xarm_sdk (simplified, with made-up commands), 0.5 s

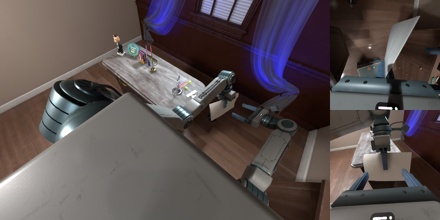R 666 -48 1026, 15 89 -42, 99 -17 0, 97. L 681 35 970, -7 -42 -91, -15 -89 42, 2. Camera 105 45 1614, 37 35 -86, 68 -73 0
right.set_servo_cartesian([666.3, -48.5, 1025.7, -179.7, -65.0, 80.0])
right.set_gripper_position(747)
left.set_servo_cartesian([681.0, 35.0, 969.6, 155.1, 0.0, -9.8])
left.set_gripper_position(14)

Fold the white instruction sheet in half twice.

right.set_servo_cartesian([680.6, 34.9, 984.3, -180.0, -64.9, 80.2])
right.set_gripper_position(850)
left.set_servo_cartesian([681.1, 35.4, 969.6, 155.0, 0.0, -9.8])
left.set_gripper_position(0)
